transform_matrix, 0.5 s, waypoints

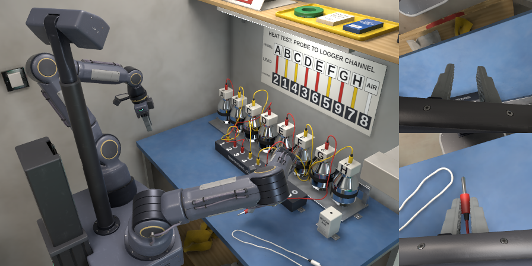R 445 -180 68, -54 13 -83, 23 97 0, 12. L 287 271 262, 16 -8 -98, 44 90 0, 32. Base. Camera -215 -931 1030, 44 72 -54, 83 -55 -5
right matrix: -0.810 0.227 -0.541 0.445 0.188 0.974 0.127 -0.180 0.556 0.001 -0.831 0.068; gripper: 0.012
left matrix: -0.885 0.438 0.157 0.287 0.431 0.899 -0.076 0.271 -0.175 0.000 -0.985 0.262; gripper: 0.032
base: 0.000 0.000 0.000

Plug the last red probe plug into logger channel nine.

right matrix: -0.991 0.137 -0.004 0.531 0.137 0.991 0.001 -0.189 0.004 0.000 -1.000 0.182; gripper: 0.000
left matrix: -0.885 0.438 0.158 0.287 0.431 0.899 -0.077 0.271 -0.176 0.000 -0.984 0.262
